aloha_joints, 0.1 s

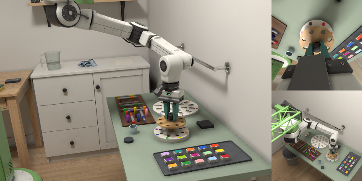R joints -28 73 107 94 -71 -75 -119, 730 -178 849, 0 0 -100, 74 -67 0, 27. Torso joints 487. Base. Camera 402 -1222 1334, 16 93 -32, 98 -19 -5
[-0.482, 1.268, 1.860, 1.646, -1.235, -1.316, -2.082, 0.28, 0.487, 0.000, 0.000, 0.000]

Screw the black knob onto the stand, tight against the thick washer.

[-0.468, 1.305, 1.898, 1.645, -1.268, -1.273, -1.609, 0.00, 0.487, 0.000, 0.000, 0.000]
